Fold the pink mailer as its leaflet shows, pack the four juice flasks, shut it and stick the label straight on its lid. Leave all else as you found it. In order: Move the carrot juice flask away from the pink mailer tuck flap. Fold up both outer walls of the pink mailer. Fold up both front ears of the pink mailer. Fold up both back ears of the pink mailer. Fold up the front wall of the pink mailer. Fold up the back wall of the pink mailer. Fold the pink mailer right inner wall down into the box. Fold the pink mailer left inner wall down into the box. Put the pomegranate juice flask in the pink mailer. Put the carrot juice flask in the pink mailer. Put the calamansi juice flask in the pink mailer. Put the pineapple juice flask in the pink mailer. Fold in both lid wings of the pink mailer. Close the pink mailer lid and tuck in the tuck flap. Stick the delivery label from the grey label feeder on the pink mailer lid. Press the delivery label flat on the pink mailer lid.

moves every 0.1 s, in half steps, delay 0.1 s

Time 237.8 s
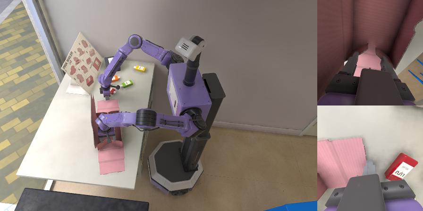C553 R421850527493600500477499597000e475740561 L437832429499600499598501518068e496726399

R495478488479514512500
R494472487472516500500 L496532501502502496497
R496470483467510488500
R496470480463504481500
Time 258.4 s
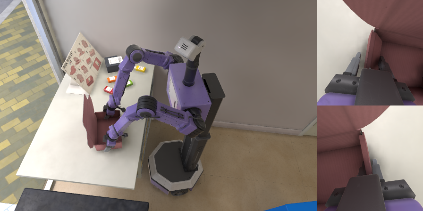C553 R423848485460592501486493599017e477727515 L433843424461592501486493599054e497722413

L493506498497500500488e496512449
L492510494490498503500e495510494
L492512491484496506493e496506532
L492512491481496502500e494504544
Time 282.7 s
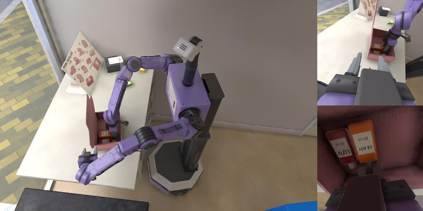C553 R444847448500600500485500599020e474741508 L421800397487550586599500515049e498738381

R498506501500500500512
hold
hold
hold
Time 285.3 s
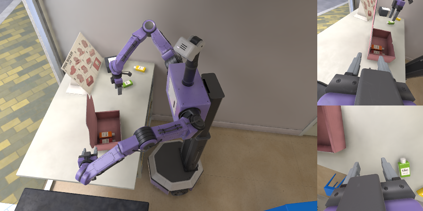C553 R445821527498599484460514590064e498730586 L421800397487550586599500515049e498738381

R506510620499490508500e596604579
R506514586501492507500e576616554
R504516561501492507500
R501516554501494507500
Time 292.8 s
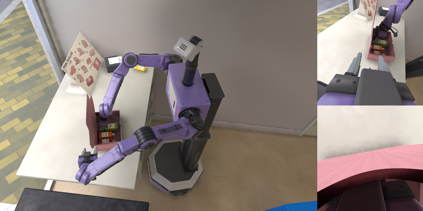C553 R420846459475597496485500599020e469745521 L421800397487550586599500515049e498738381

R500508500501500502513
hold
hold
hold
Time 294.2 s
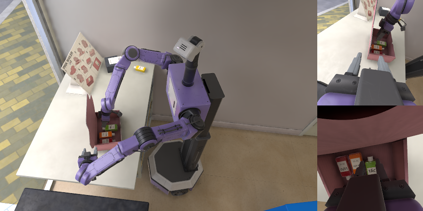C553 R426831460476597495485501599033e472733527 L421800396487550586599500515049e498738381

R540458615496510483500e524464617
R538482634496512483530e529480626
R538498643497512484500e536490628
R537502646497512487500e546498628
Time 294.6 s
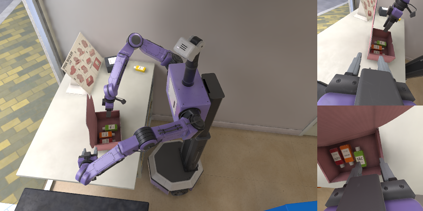C553 R434821478484598493491505599064e476725547 L421800396487550586599500515049e498738381

R537504646500512490500e555502623
R540504646501512494500e567506621
R540504646503514497500e575514619
R539504647504514499500e587526618
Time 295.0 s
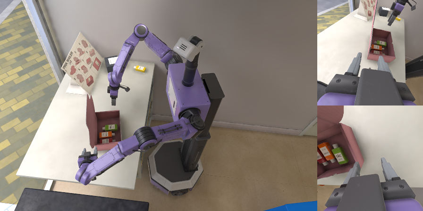C553 R440821504489599493499507600064e486725569 L421800397487550586599500515049e498738381

R539504647503512497500e597542614
R536504641503512497500e604558606
R527504608e583556579
R519504573503506497500e556546549
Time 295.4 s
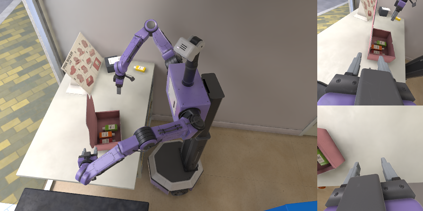C553 R447821530488599494506506600064e504732591 L421800397487550586599500515049e498738381

R511504548503504497500e538534531
R508502540504504499500e534532526
R506502542504504499500e534546526
R508500540502504499500e537578529
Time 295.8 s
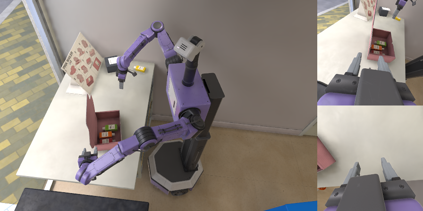C553 R450822541489599495509506599064e513740598 L421800397487550586599500515049e498738381

R508502540e545646533
R511502551500504500500e560704516
R516504573503506500500e572692500
R525504599504510499500e585630492
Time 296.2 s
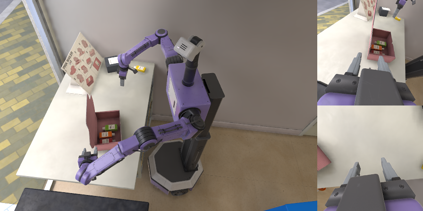C553 R451822549489599495511506599064e525773603 L421800397487550586599500515049e498738381

R533502618504512499500e592586489
R543502633504512499500e595570483
R548502642504514499500e592564476
R549504647503514497500e580550475
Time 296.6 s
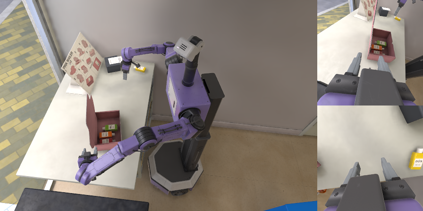C553 R457822570489599497518505598064e542788600 L421800396487550586599500515049e498738381

R544504648503514497500e563538476
R541504647504512499500e547530479
R539510641507512502500e538534474
R537522633507512505500e534536472
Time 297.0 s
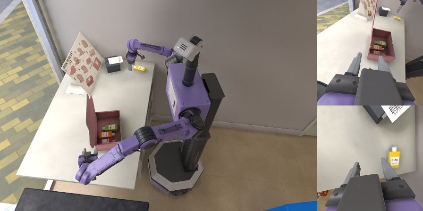C553 R464822592489599499525504597064e550793596 L421800397487550586599500515049e498738381

R531534607508510509500e532530473
R520538574507508512500e535524476
R512534542509506514500e535520476
R505528519509502514500e531520475
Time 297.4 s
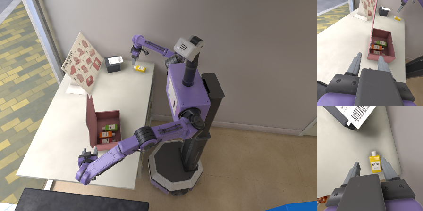C553 R470828613483599503531502595064e557800591 L421800397487550586599500515049e498738381

R502522506507500512500e527514480
R500516500506500511500e523506487
R500510500e519496498
Re512488505
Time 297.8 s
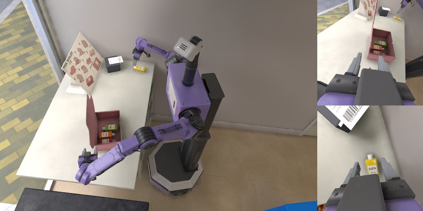C553 R470832614477597507531500595064e561802588 L421800397487550586599500515049e498738381

R501502502
hold
hold
hold
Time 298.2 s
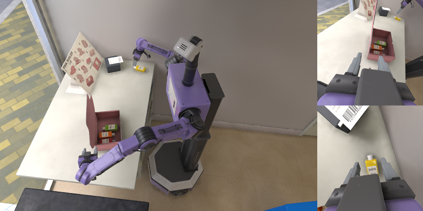C553 R470833614476597508531500595064e562800589 L421800397487550586599500515049e498738381

R493508501e497492505
R484516506e495486512
R472532507e489474522
R465544511500500500497e485466528
R471552509e485476520
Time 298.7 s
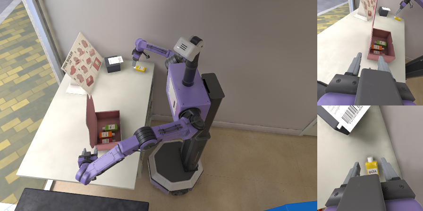C553 R468835615476597508531500595064e561798591 L421800397487550586599500515049e498738381

R479552507501500502482e491492508
R493548501e500496503
R502540499e505488506
R506528498e508486506
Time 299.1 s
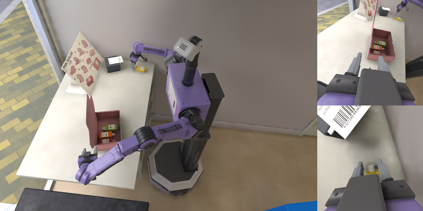C553 R463845616476597508531500595043e559795593 L421800397487550586599500515049e498738381

R504516499
R503508500
hold
hold
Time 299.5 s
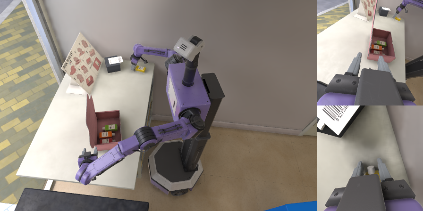C553 R464849616475597508531500595043e560793594 L421800397487550586599500515049e498738381

hold
R502500499500500500470
hold
hold
hold
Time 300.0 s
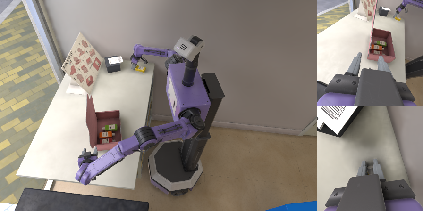C553 R464849616475597508531500595020e560793594 L421800397487550586599500515049e498738381

R500494500
R500488500
R500468500500500500490
R500444500e501486507
R500420500e500482510
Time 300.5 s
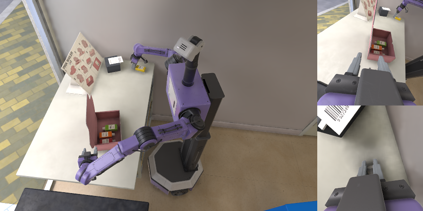C553 R464847616475597508531500595020e560792594 L421800397487550586599500515049e498738381

R500404500e497476513
R500406500e496474514
R500424500
R500450500
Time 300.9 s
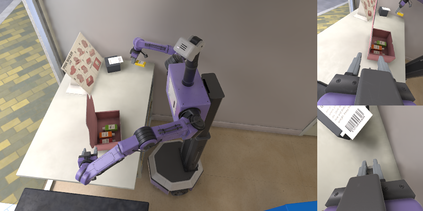C553 R464831616475597508531500595020e560788596 L421800397487550586599500515049e498738381

R500472500
R500486500
hold
hold
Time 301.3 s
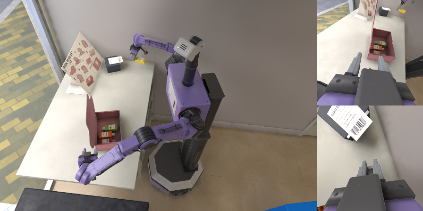C553 R464824616475597508531500595020e560786598 L421800397487550586599500515049e498738381

hold
R495494481500498500500
R488490461500494500500
R476486424500490500500e484490508
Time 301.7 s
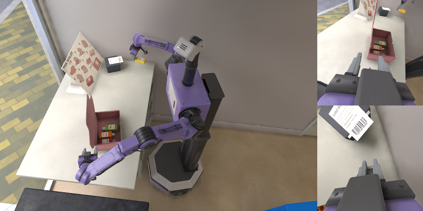C553 R464824614475597508531500595020e559786598 L421800397487550586599500515049e498738381

R469486396497488500500e475484513
R461490374492486499500e463478518
R458494368489484499500e451474520
R459498365485484497500e441472520
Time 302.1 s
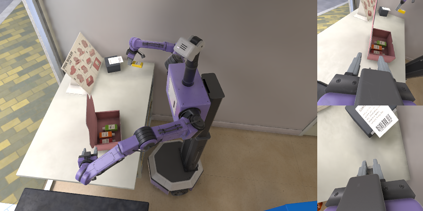C553 R458822596475597504524502597020e555783600 L421800397487550586599500515049e498738381

R457500364483484498500e432468518
R457500364480484498500e425464516
R457498364482484500500
R457498364484486500500
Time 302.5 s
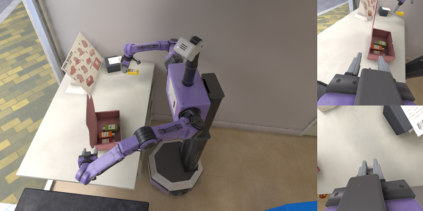C553 R450822572477597493514511598020e544777604 L421800397487550586599500515049e498738381

R457498364488486502500
R457498364494484502500
R457498364495484504500
R457498364497484503500
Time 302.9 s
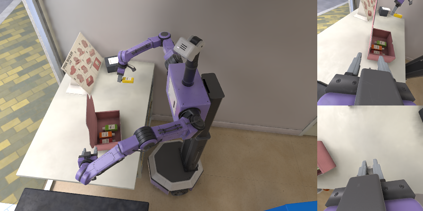C553 R442822548477596485505516599020e526764605 L421800397487550586599500515049e498738381

R457498364497484503500
R457498364498484504500
R456498362498486504500e385432411
R456498362501486504500e392448400
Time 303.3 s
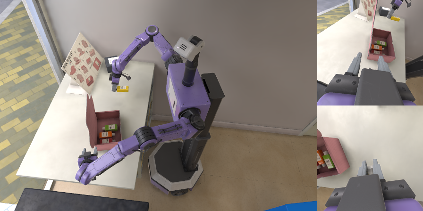C553 R435822524477596483495517599020e503746595 L421800397487550586599500515049e498738381

R458498361505486503500e396456384
R456496360509486505500e404464372
R456498360514490504500e414472358
R456502362515494506500e426484351
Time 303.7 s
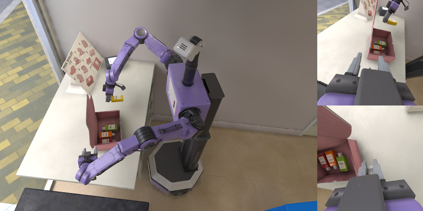C553 R427822500477596485487512598020e484737575 L421800397487550586599500515049e498738381

R459512365515498506500e440498349
R465536386512498505500e452520363
R473564411508500504500e464538387
R481586446505500503500e473552421
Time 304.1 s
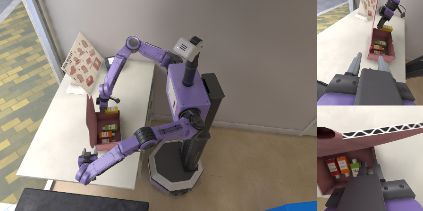C553 R420826477475597494485502599020e472736549 L421800396487550586599500515049e498738381

R490594472e481556448
R495586491
R497572500
R498550501
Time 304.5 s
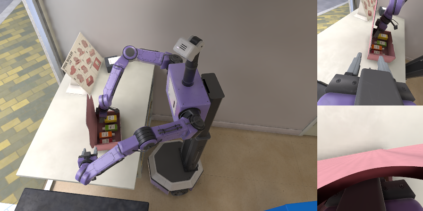C553 R418842472474597496485500599020e468745538 L421800397487550586599500515049e498738381

R498532501
R500516500
R500506500500500500513
hold
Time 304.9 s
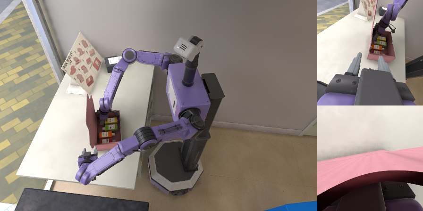C553 R418848472474596496485500599020e467749536 L421800397487550586599500515049e498738381

hold
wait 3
R501488502
R504472502
R513446503e505470519
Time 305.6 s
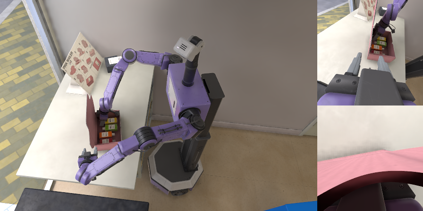C553 R418847472474597496485500599033e468748536 L421800397487550586599500515049e498738381

R524424504
R538408508498496501500
R547402516497492505500e525430552
R542410532493476516500e533440584
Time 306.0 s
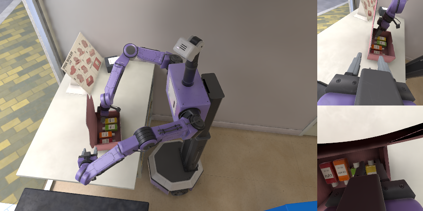C553 R422835473474596495485501599033e469741540 L421800397487550586599500515049e498738381

R535422549488460526500e543458615
R524434561484446534500e553488643
R516442567482438538509
R501448570482432538500
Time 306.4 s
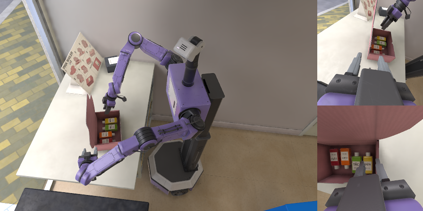C553 R428820480463591483464503593033e477733559 L421800396487550586599500515049e498738381

R488454570484430537516
R477460566486434530500
R473466561486440524500
R468468558486442517500e554562562
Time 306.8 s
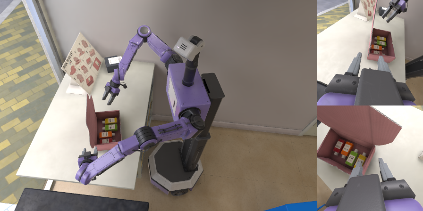C553 R427812492457579456429500570050e491740584 L421800397487550586599500515049e498738381

R466468559483442511500
R463468559481440508500
R456470547478436505500
R445470527474434503500
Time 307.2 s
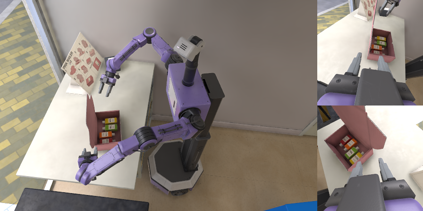C553 R421806503470571436409499541050e499750593 L421800397487550586599500515049e498738381

R433474504470434501500
R427476487467438501500
R436482483473450502500
R453488487478464502500
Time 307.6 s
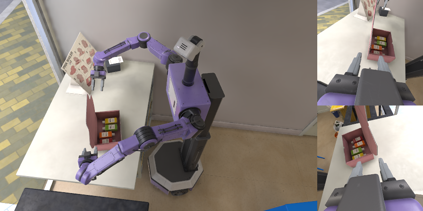C553 R410802506500558419400502502050e487755583 L421800397487550586599500515049e498738381

R476492494488480502500
R492496499
hold
hold
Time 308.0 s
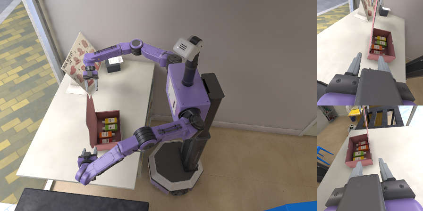C553 R404800504514550415401500484050e477758571 L421800397487550586599500515049e498738381

hold
R501506492 L498504507
R503510482 L497510518e491500518
R505520465 L495520535e484502534
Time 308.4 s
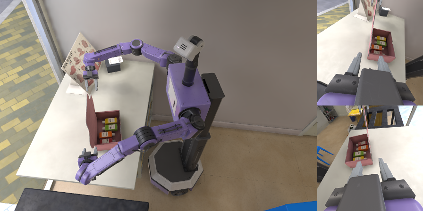C553 R404801504513550415401500485050e477759571 L421801397487550586599500515049e497738382

R506526454499498498497 L493528548499498498497e479502546
R506530451 L491530552e482502544
R506526456500498500492 L493526545500498500492
R506518469 L496518529
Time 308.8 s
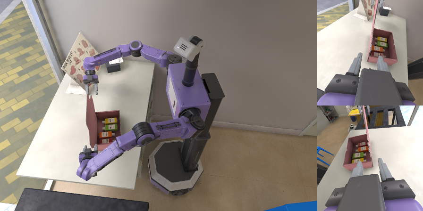C553 R405804497515550414401501484047e476760568 L420805404487550585599499516046e495738388

R505510481 L498510517
hold
hold
hold
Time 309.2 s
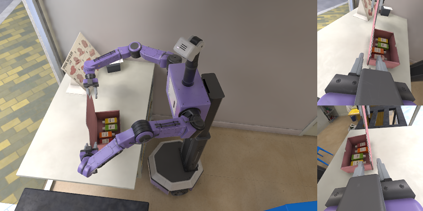C553 R406807493515550415401500483039e475761567 L419807408486550586599499516039e494738390

R500500500500502500497 L500500500500500500497
hold
R500498500500500500464
hold
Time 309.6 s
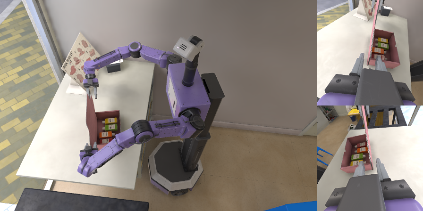C553 R406807493514550415401501484036e475761567 L419807408486550585599499516036e494738390

R500500500
hold
hold
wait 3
L500500500500500500464
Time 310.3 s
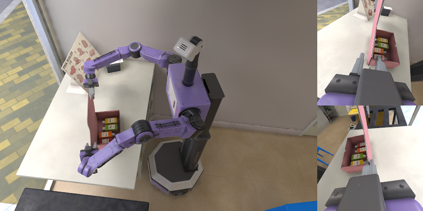C553 R406807493515550415401501484002e475761567 L419807408486550586599499516036e494738390

hold
hold
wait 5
L500500503
hold
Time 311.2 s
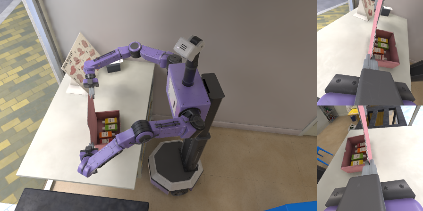C553 R406807493515550415401501484002e475761567 L419807408486550585599499516002e494738390

hold
R503500500500508500505 L501500504502494499505
R507500499500518500500 L505498506503486500500
R516500500500532500500 L512498508504472502500
R523500499500542500500 L518498509508462504500
